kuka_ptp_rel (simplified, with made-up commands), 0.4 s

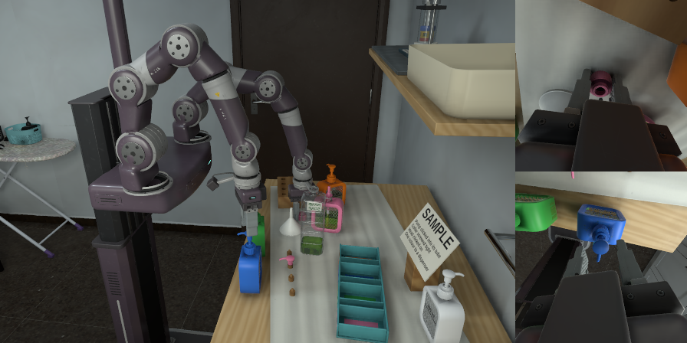R joints 0 1 44 114 0 20 -25, 331 -187 196, 1 0 -100, 42 -91 0, 45. L joints 0 47 41 75 0 17 108, 449 186 22, 0 0 -100, 95 30 0, 31. Torso joints 841. Base. Camera 518 -1069 742, -16 90 -40, 99 17 -3

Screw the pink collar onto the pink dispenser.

L: GRIP(0.0)
